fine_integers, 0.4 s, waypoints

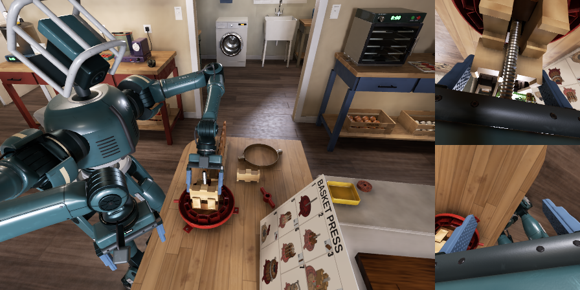R 385 -272 1004, 1 1 -100, -57 -82 -1, 106. L 421 6 928, 17 -62 -77, 96 27 0, 95. Base. Camera 665 -440 1504, -31 73 -61, 93 38 -2
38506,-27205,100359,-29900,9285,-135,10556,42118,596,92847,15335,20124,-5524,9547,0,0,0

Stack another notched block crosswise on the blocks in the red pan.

38494,-27203,100330,-29901,9284,-132,10556,42109,593,92839,15337,20110,-5506,8200,-18,-1,0
